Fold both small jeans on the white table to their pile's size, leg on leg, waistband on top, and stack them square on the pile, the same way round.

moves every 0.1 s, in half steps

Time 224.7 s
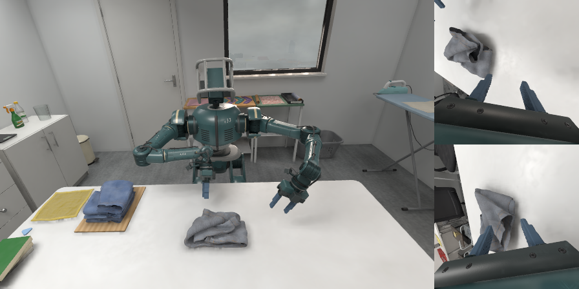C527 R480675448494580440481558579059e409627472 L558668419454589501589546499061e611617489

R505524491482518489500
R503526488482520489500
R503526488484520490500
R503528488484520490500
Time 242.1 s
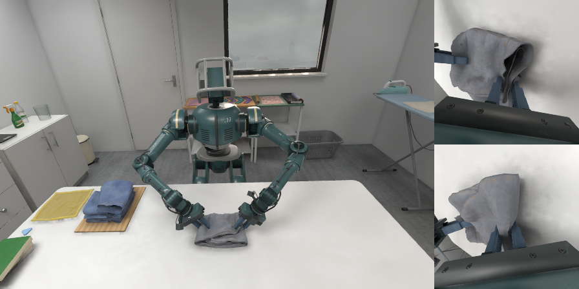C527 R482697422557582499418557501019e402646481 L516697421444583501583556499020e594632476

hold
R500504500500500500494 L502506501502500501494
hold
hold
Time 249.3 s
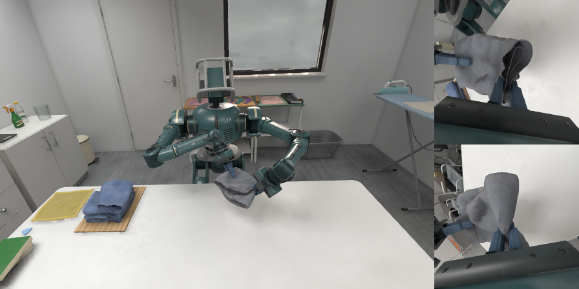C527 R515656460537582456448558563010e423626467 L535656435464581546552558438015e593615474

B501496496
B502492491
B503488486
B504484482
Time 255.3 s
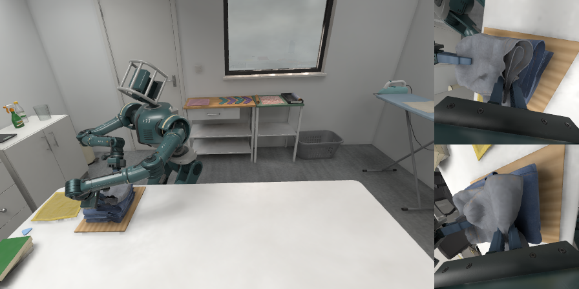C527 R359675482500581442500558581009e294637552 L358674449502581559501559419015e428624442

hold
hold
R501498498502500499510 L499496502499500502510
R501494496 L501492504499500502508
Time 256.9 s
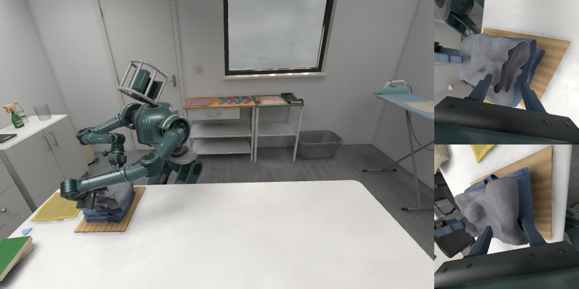C527 R359671488500582442501558582062e292636554 L358670444502581558501558419062e426622443

R501500521 L499500479
R501498519 L501498482
R500492515 L500490485
R501480513 L499480487
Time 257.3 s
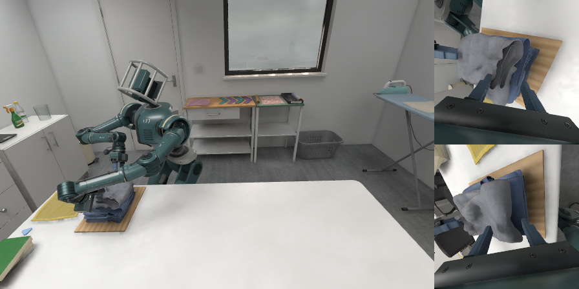C527 R359670492500582442501558582062e291636555 L358669440502581558501558419062e424621443

R499472510 L499472489
R500466508 L500466492
R499460504 L501460496
R502456501 L500456500
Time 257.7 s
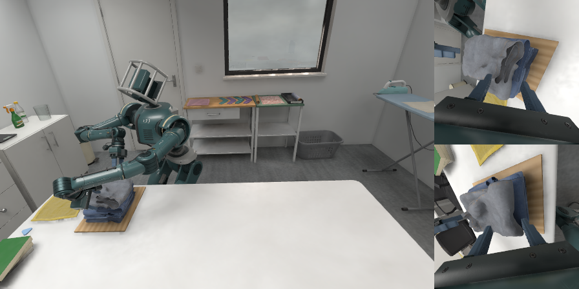C527 R359662493500582442501558582062e291630554 L358661438502581558501558419062e423617443

R500450500501500502500 L500448500
R500442500 L500442500e499468504
R498434499 L500436500e495466503
R500436500 L500436500e495468505
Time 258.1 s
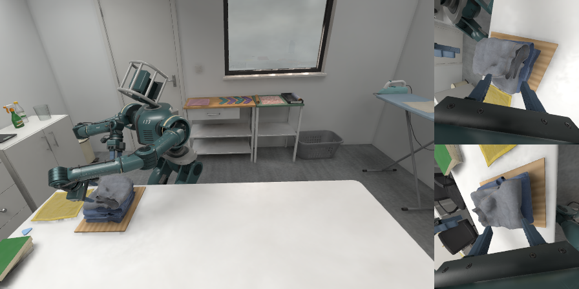C527 R359651493500582443501557582062e291625552 L358651438502581558501558419062e422613444

R501456498 L500456500
hold
L500500500
hold
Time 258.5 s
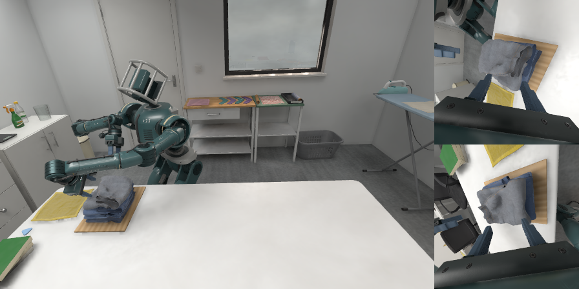C527 R359646493500582443500557582062e292621551 L358645438502581558501558419062e422610444

hold
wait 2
L502500501
hold
hold
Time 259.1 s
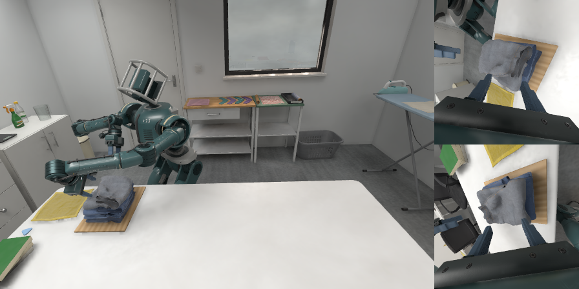C527 R359646493500582443501557582062e292621551 L358645438502581558501558419062e422610444

hold
R497502495504514493500 L501502511493488496500
R496502493508528488503 L500504523486476490503
R496504491510536486500 L503506528483468487500
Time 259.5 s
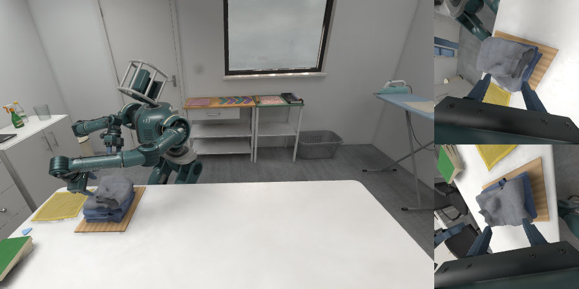C527 R359646492497584446514554583065e292621550 L358646441499585553512553416065e426609443

R496504491510536486500 L501508527481468485500
R494506490510536484500 L502510523481468485500
R496508493510536484500 L500510523483468487500
R496510493510536486500e507484489 L501510519483468487500
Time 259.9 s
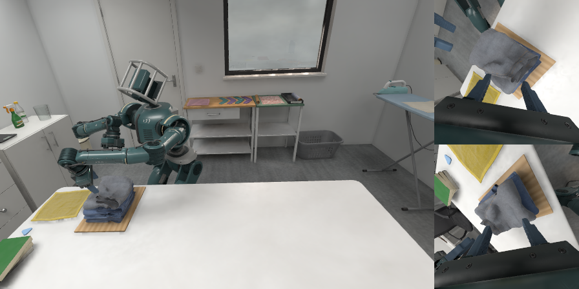C527 R358648491493588454541545579065e295622546 L358648446497591541537539415065e432607442

R498510493510536486503e504472493 L501512519483470487504
R498510493510536486500 L502514517483470487500
R497512495510536484500 L502516515483468487500e508482502
R499516496510536484500e509504490 L503518511483468485500
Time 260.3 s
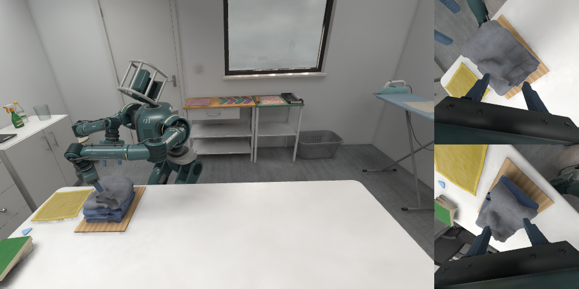C527 R357650489492592462565534568068e297620544 L359651450499596528558524422069e435605442

R499516496510536484503e501488496 L504516509483468485500
R499514496510536486500e503488497 L502518507481470487500
R499516498510536486500e501500496 L503518505481470487504
R500520500510534486500e505514495 L501520502483468485500e493498502
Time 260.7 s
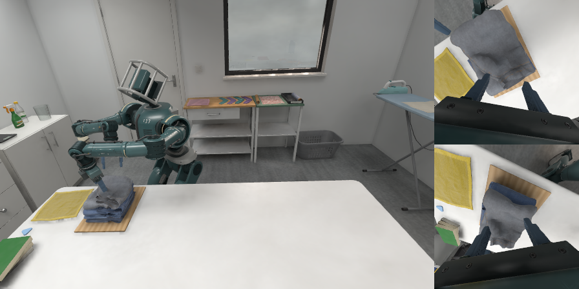C527 R357654489493595471584522550071e298618543 L360655451504599516576507435073e434602443

R500520500510534484500 L502522501485470488500e489492503
R501518498510536484500 L500526500489482493500
R502520501510536486504 L500536500
R502522501510536486500 L501544498
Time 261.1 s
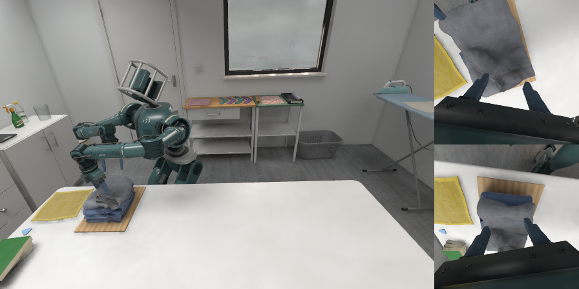C527 R357658489497598479596509528075e299622542 L360661451507599510583500444073e432602443

R502524501508532486500 L502550499500500500500
R502532501505520491500 L502548501
R500542500503508497500 L500542500
R499550502 L500532500
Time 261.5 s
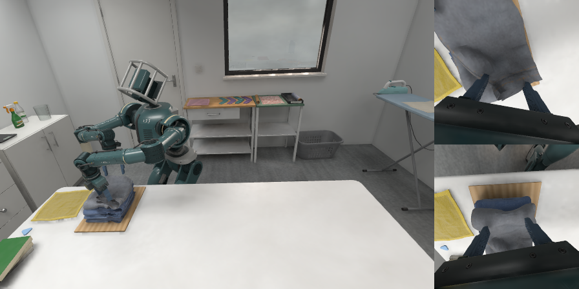C527 R357666489500599483599503515075e299627542 L360670451507599510583500444073e431606442

R500550500 L500524500
R502542501 L500518500
R500530500 L500516500
R500522500 L500512500
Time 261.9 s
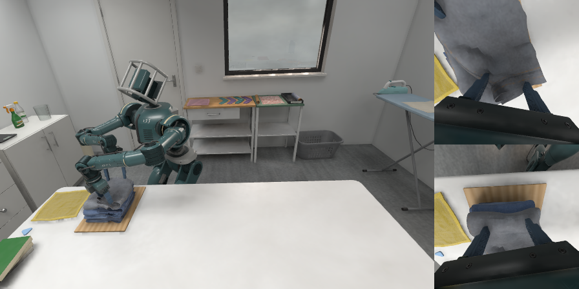C527 R357674489500599483599503516075e299632544 L360674451507599510583500444073e431608442

R500516500 L500508500
R500510500 L500504500
hold
hold
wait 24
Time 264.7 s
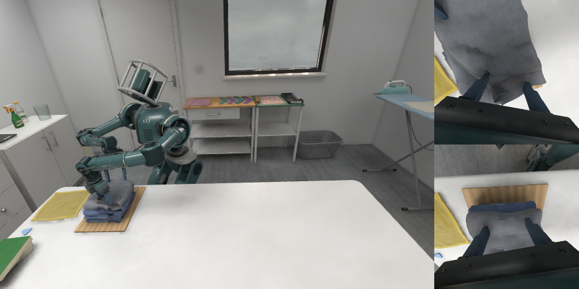C527 R357675489500599483599503516075e299633544 L360675451507599510583500444073e431609442

R500506500 L500506500
R500512500 L500512500
R500514500 L500516500
R500512500 L500514500e496498501
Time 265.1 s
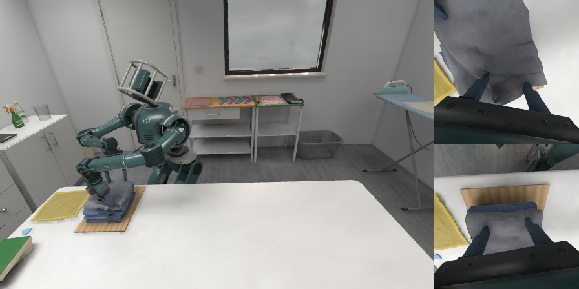C527 R357677489500599483599503516075e299634544 L360677451507599510583500444073e431610442

R500508500 L500510500
L500504500
hold
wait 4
R500484500 L500484500
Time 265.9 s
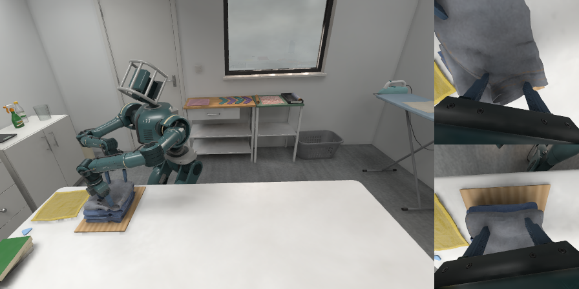C527 R357678489500599483599503516075e299635544 L360678451507599510583500444073e431609442

R500468500 L500466500
R500458500 L500454500
R500460500 L500454500
R500458500 L500454500
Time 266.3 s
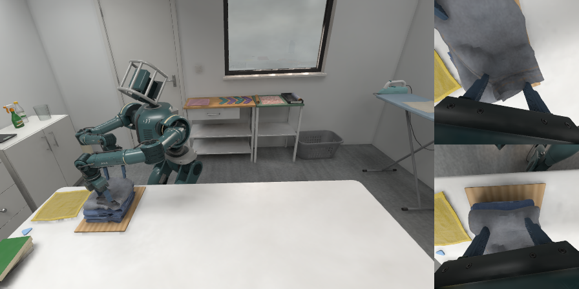C527 R357670489500599483599503516075e299631543 L360670451507599510583500444073e431606443

R500458500 L500456500
R498456499 L500454500
R500456500500500500505 L500456500501500498506
R498456501e502468494 L499456498
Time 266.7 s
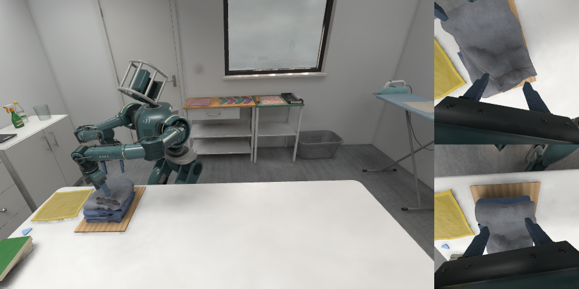C527 R357661489500599483599503516080e299626542 L360660451507599510583500444075e432602443

R498456501500500500506e496458501 L499454498502500499511e498476506
R493456504e495456503 L500454492504500499500
R490454508500500500506e492456508 L499454487504500499506e499486504
R487454511e490460514 L497456481502500499500e490484506
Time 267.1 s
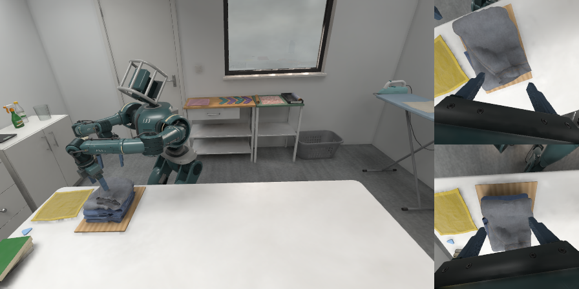C527 R356652490500598483599503516092e298618543 L360651449508599512583500444092e431598444

R484454512500500500506e487460517 L497456479503500497506
R482452514e489458518 L497454474
R479452515500500500506e487454524 L497454472504500499506
R477452517e487460525 L496454468
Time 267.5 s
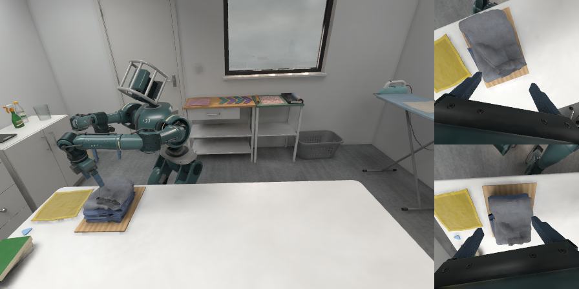C527 R352642492500598482599503515104e295609547 L359641444509598515583501444104e429595446

R474452518500500500506e489462526 L497454466502500499506
R472452519e487458532 L495454464502500499500
R474454518e488450536 L497458464502500499500
R484470512e493466525 L498474477
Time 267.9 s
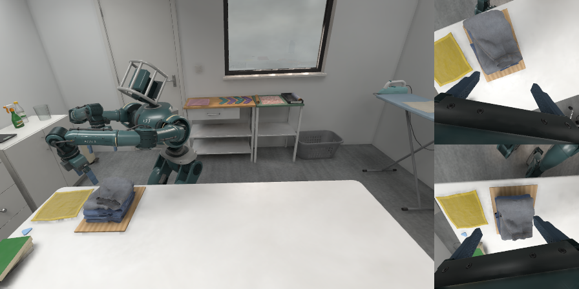C527 R347632496500598482599503515110e292600553 L358632437510598517583501444110e425592448

Re499484510 L500490492501500498500
hold
hold
L500500500
